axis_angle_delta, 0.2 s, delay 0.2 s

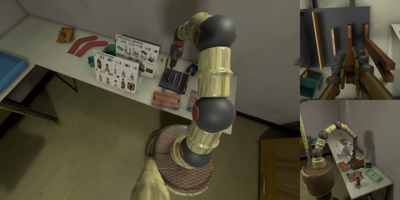R 684 22 217, -1 0 -100, 33 94 0, 11. Base. Head 2 67. Camera 39 194 985, 39 1 -92, 3 -100 0

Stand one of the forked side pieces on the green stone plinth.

position: 0.1 0.0 2.2; rotation: 0.53 -0.84 0.10 0.1; gripper: 0.0
base: 0.0 0.0 0.0
